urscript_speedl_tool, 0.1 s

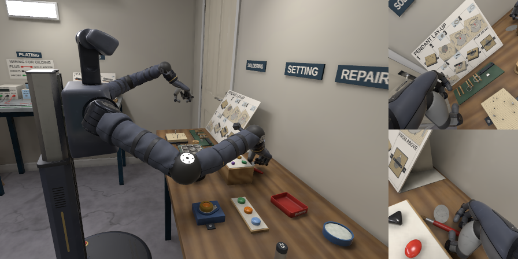R 271 447 897, -16 96 22, 80 0 61, 10, tips 17 29 106, 18 64 107, 6 44 74, -10 40 66, -22 39 59. L -56 261 1307, 0 100 0, -99 0 -16, 19, tips 17 -23 106, 17 -70 107, 6 -43 74, -10 -40 66, -21 -39 60. Base. Camera 464, 1 31 95, 100 -3 0

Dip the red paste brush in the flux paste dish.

speedl(in_tool([-0.012, 0.001, 0.043, 0.00, 0.00, 0.00]), a=5) # right
rq_move(227) # right
set_thumb([0.000, 0.000, 0.000]) # right
set_index([0.000, 0.000, 0.000]) # right
set_middle([0.000, 0.000, 0.000]) # right
set_ring([0.000, 0.000, 0.000]) # right
set_little([0.000, 0.000, 0.000]) # right
speedl(in_tool([0.000, 0.000, 0.000, 0.00, 0.00, 0.00]), a=5) # left
rq_move(206) # left
set_thumb([0.000, 0.000, 0.000]) # left
set_index([0.000, 0.000, 0.000]) # left
set_middle([0.000, 0.000, 0.000]) # left
set_ring([0.000, 0.000, 0.000]) # left
set_little([0.000, 0.000, 0.000]) # left
set_base([0.000, 0.000, 0.00])
